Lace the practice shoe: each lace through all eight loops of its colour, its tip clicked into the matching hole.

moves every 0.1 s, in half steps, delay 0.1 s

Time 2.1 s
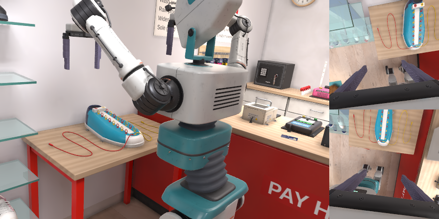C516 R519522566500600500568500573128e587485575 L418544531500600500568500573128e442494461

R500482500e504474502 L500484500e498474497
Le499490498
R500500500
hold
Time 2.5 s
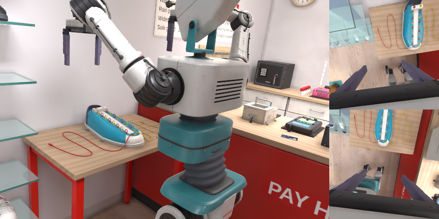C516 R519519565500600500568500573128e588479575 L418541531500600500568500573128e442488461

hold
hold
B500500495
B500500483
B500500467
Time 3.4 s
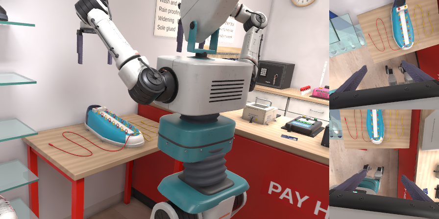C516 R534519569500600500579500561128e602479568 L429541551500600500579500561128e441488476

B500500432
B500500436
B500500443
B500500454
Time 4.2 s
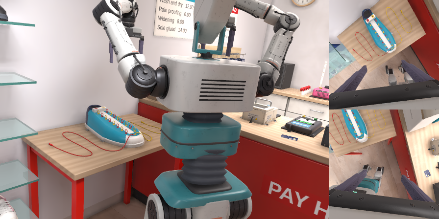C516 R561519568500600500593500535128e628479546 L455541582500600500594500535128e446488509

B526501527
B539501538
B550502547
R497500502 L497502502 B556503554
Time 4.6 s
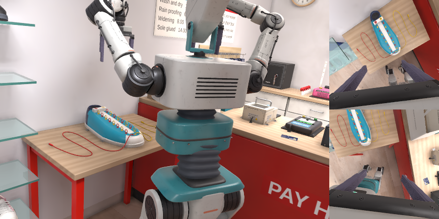C516 R547519581500600500590500544128e618479562 L441540584500600500590500544128e439488510

L497502500 B559503558
B559503558
B555503554
B547502547
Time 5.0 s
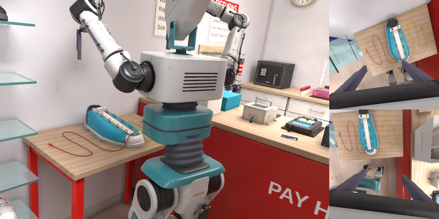C516 R517519604500600500581500559128e590479596 L411541588500600500581500559128e423488514

B537501537
B526501525
L504496499 B512501512
hold
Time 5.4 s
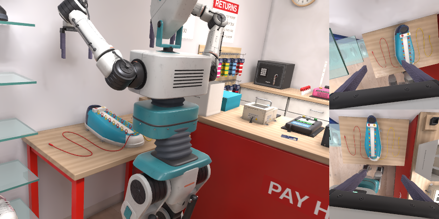C516 R497519614500600500574500567128e568479617 L394541588500600500574500567128e412488516

R506498495
hold
hold
hold
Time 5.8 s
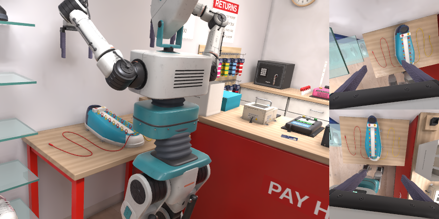C516 R498519613500600500574500567128e568479617 L395540587500600500574500567128e412488515

L500500500
hold
hold
hold
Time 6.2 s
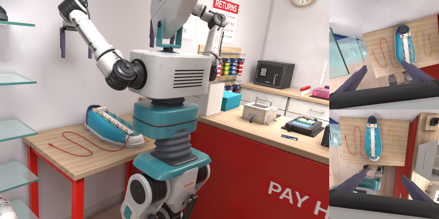C516 R498519613500600500574500567128e568479617 L395540587500600500574500567128e412488516

hold
L504502502502498499500
L509506508504494495500
L512510513504490492500
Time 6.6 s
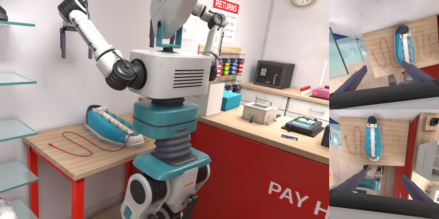C516 R498519613500600500574500567128e568479617 L395541588501600501573499568128e412488516

L518514517506486491500
L526514521508482487500
L532516526510478483500
L536518531510474480500e494506495
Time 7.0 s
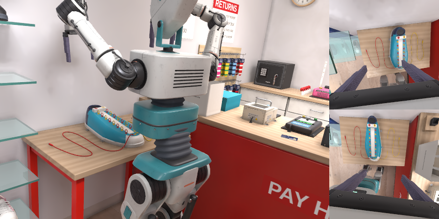C516 R498519613500600500574500567128e568479617 L400544592509599506564489576128e411490516

L540518533509470476500e494506495
L546514535508466471500e488510494
L549514539508460467500e485512494
L553512541507456462500e484514492
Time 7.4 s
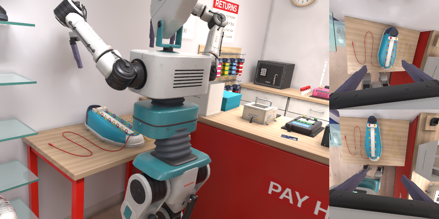C516 R498519613500600500574500567128e568479617 L409547600526595518539473588128e409492515

L557506543503452458500e484518492
L558500544500448453500e484518492
L556494545496444448500
L552488546493442443500
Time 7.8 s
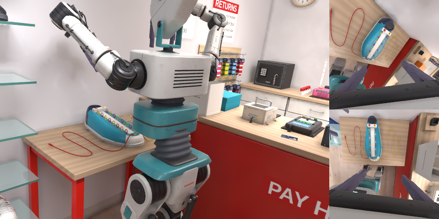C516 R498519613500600500574500567128e568479617 L422549609546582533493467594128e405495514

L546482545488440437500
L540480547483438430500
L530476547478436427500
L519474546471436422500
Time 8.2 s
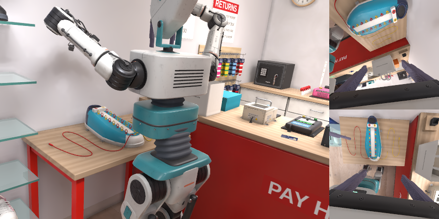C516 R498519613500600500574500567128e568479617 L432545620562559551439495579128e401500511

L508474544468438417500
L497480542463438413500
L485484541459440408500
L473492538457440405500
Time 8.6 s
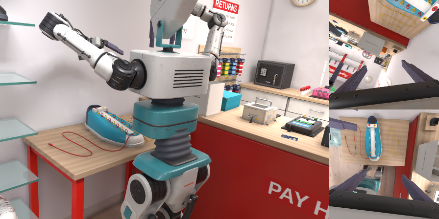C516 R498519613500600500574500567128e568479617 L433540630563534570427558537128e398505509

L462500533455442403500
L454510529455442403500
L451518524454442405500
L449526515454442405500e490516483
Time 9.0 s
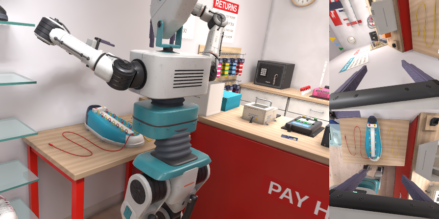C516 R498519613500600500574500567128e568479617 L424541637546519587485598486128e395509506

L450536507457442405500
L452546496458442407500
L456556485457444412500
L464564475458444417500
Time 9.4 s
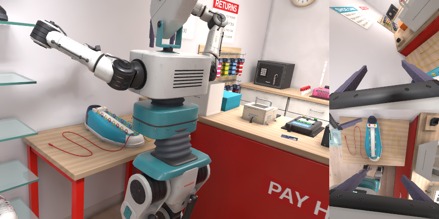C516 R498519613500600500574500567128e568479617 L413550637521526594563570467128e393512502

L472572463459442421500e496504485
L481580452459442425500e496502485
L489580441462444429500e499498486
L497582432461444434500e499498486
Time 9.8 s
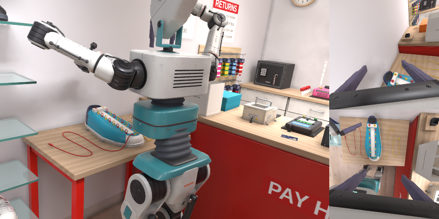C516 R498519613500600500574500567128e568479617 L408566628502548588599511491128e392513498

L501582424461444442500e499500488
L505582414459446448500e500498490
L504584402457446455500e500498490
L497586392455448466500e500498490
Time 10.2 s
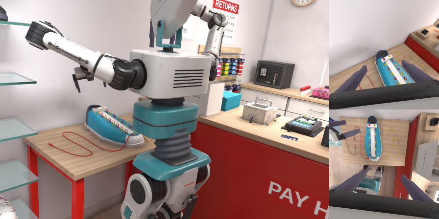C516 R498519613500600500574500567128e568479617 L408584610494573568589473536128e391513495

L484586382453454477500e503492490
L472578379453462487500e504488492
L465564389456472495500e505488496
L465550404464480499500e505490496
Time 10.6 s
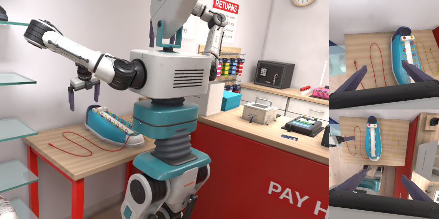C516 R498519613500600500574500567128e568479617 L404602584489592537566479572128e392512492

L469538421471488502500e505490496
L475526436476492501500e504492502
L481518452481494502500e504492502
L486512465487494502500e502494503
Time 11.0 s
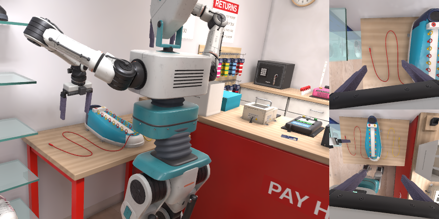C516 R498519613500600500574500567128e568479617 L398610567487598516559495580128e392510491

L492508476490496500500e501498502
L494504489e501498502
L498502497e500498500
hold
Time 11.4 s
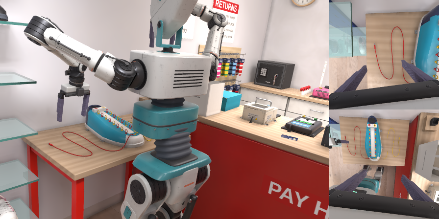C516 R498519613500600500574500567128e568479617 L396611563486599510557500582128e393510491

hold
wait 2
R496502498498500501500
R490508493495502504500
R480514487489504506500
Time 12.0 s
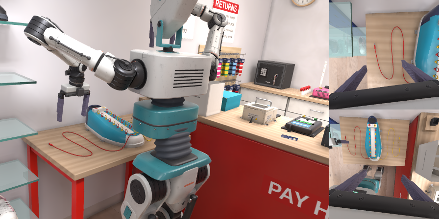C516 R498519613500600500574501567128e568479617 L397611563486599510557500582128e393509491

R472518483486504508500
R465520476483506510500e497508510
R457522469477510512500e497508510
R451524464472514513500e496512515
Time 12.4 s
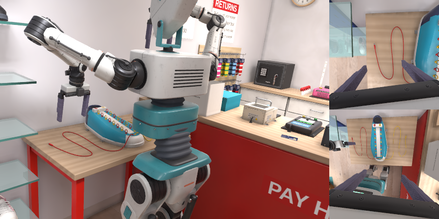C516 R492523609494599489576512564128e567481620 L397611563486599510557500582128e393510491

R445524459466516515500e497516520
R439520455462520516500e497518522
R434516452459526515500e496522525
R430510453454530515500e496524525
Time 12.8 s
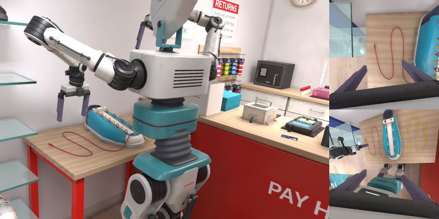C516 R480528600481592467581534548128e566484624 L397611563486599510557500582128e393509491

R425504456448534514500e496526525
R421498464444540512500e496530528
R418492477440546507500e497532530
R416490491438550504500e497532530
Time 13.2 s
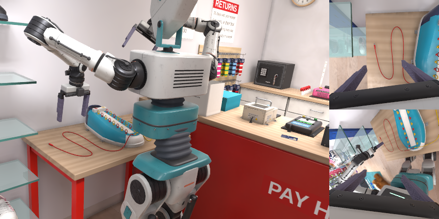C516 R463529590461572443584553508128e564489629 L397611563486599510557500582128e393510491

R414492509434556499500e499536528
R416498531432560496500e500538527
R419508553431564491500e502540526
R425524571429568485500e501540524
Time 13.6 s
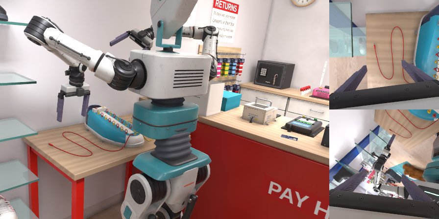C516 R444528592435542436576541449128e563497635 L397611563486599510557500582128e393510491

R431546584428570481500e495538524
R436572585430568473500e483530520
R438594571434564465500e462520516
R440604547441558461500e440510510
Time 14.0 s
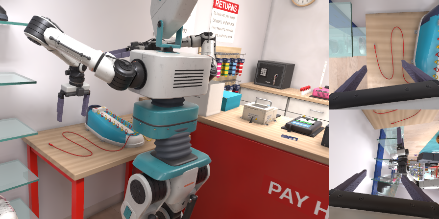C516 R429537609412525460539491409128e561504640 L397611563486599510557500582128e393509491

R449600528448552461500
R460592527451550461500e434502499
R473584538448554464500
R490582547445558463500e458514501
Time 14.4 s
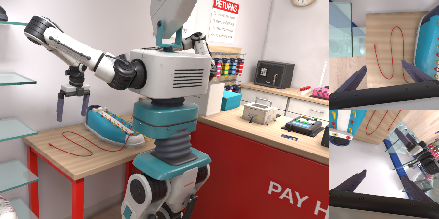C516 R417559617410540484492447415128e547506641 L397611563486599510557500582128e393509491

R509582553445562463500e470518503
R527584550445564463500e479522506
R543588541444562462500e486526508
R556588528446560461500e493528510
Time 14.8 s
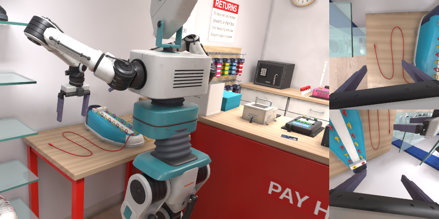C516 R419578628422562502443429459128e540510642 L397611563486599510557500582128e393510491

R569586516447558459500e498530511
R575578504450554460500e501530512
R577568490454548462500e506530511
R576558481458544464500e507528510
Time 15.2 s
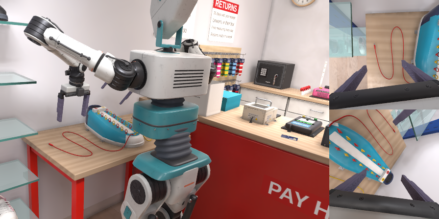C516 R433597632446584501417447519128e540517645 L397611563486599510557500582128e393510491

R572548476462538466500e509524508
R562536473467532470500e508520507
R555526474472526473500e505524506
R545518477476520478500e506518505
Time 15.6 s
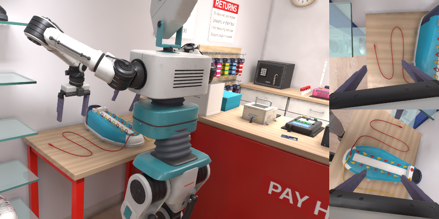C516 R449608627468594488419480555128e541522646 L397611563486599510557500582128e393510491

R533512480482514483500e505512504
R522508486489508488500
R511502494494504495500
hold
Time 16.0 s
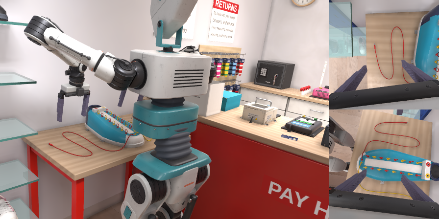C516 R457611623479595478425499566128e543526647 L397611563486599510557500582128e393509491

hold
R506510481504500502460 L481520502500500500460e489528496
R513520458507500502460 L462544503500500500460e478558494
R517528440509500506460 L444562502500500500460e476576491
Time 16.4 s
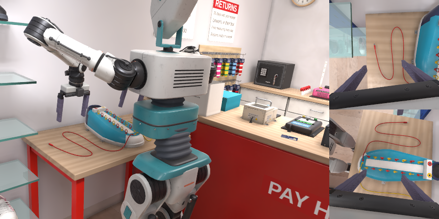C516 R458612621479595478426499567128e543526647 L395613563486599510557500582128e392512491

R522532429510500507500 L434572505501500502460e478582491
R525536424510500507460 L431578504501500502460e482588493
R522534426510500507460 L434580505501500502460e488576501
R521530437508500504460 L442582503501500502469e495552516
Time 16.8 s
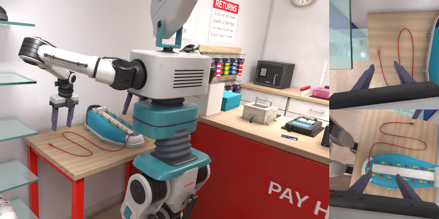C516 R463619606474595486426490567080e541523647 L382628564486599510557500582061e387530490

R517522452505500504461 L458576504
R508512474502500503500 L478562504
L494548502
L498526501
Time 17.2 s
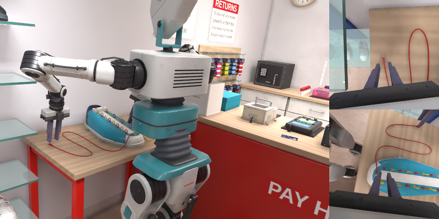C516 R466624596470595490427484566020e536524646 L372645564486599510557500582030e386540494

R500500500 L500508500
hold
hold
hold
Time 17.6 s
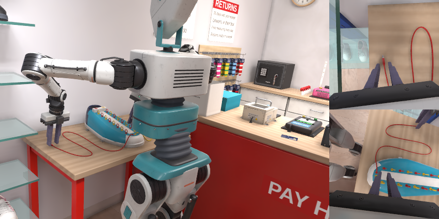C516 R466624595471595490427484566020e536524646 L372648564486598510557500582030e386541494

L498502501
L497504502
L498504504
hold
L498506501
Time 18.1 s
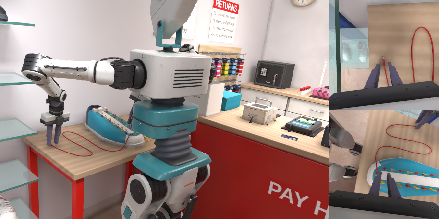C516 R466624595471595490426484566020e536524646 L372649565486598510557500582030e386542495

L500510500
L500512500
L500512500
L500512500
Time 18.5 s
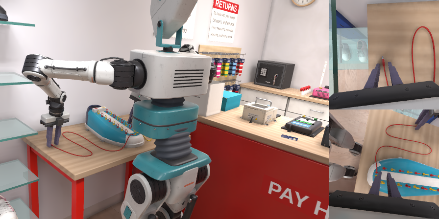C516 R466624595471595490426484566020e536524646 L372651565485598510557500582030e386543496

L500500500
hold
hold
hold
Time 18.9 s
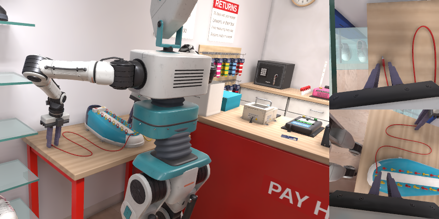C516 R466624595471595490426484566020e536524646 L372651565486598510557500582030e386543496

hold
hold
L500500500500500500470
hold
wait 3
